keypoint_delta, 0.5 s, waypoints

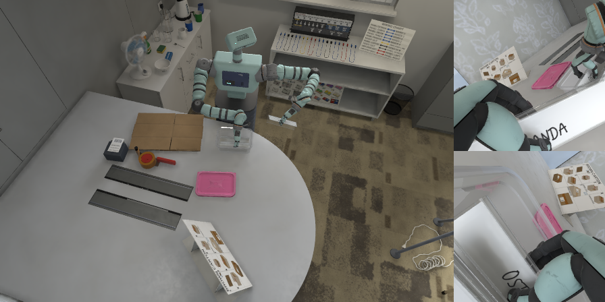R 34 1663 1211, -18 98 -7, -8 -8 -99, 27, tips 13 18 104, 17 59 105, 4 58 105. L 340 1527 1294, -40 91 -11, 53 33 78, 29, tips 12 -17 104, 17 -58 105, 3 -61 105. Base. Camera 2758, -1 82 57, 100 2 0

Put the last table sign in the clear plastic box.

R500509500500500505500499495t500497500i500503500m500503500 L500500500492495489508504512t501486497i500508498m500505498 B500500500
